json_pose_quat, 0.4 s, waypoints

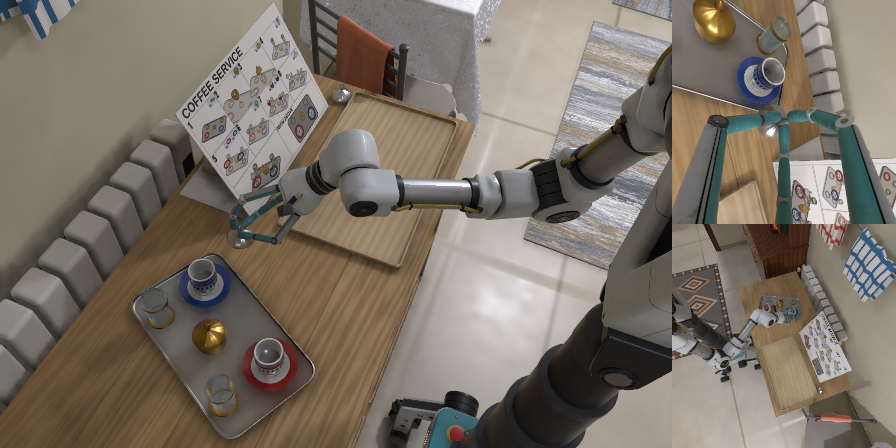R 639 -94 133, 65 27 -71, 66 -67 35, 10, tips 0 -11 199, 10 6 199, -10 6 199. Base. Camera 263 473 1049, 18 -57 -80, -93 -37 5
{"arm": {"position": [0.639, -0.094, 0.133], "rotation": [0.027, 0.830, 0.407, 0.381], "gripper": 0.010, "thumb": [0.000, -0.011, 0.199], "index": [0.010, 0.006, 0.199], "middle": [-0.010, 0.006, 0.199]}, "base": [0.000, 0.000, 0.000]}

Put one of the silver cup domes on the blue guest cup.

{"arm": {"position": [0.682, -0.015, 0.140], "rotation": [-0.002, 0.801, 0.462, 0.382], "gripper": 0.000, "thumb": [0.000, -0.003, 0.196], "index": [-0.001, -0.001, 0.195], "middle": [0.001, -0.001, 0.195]}}
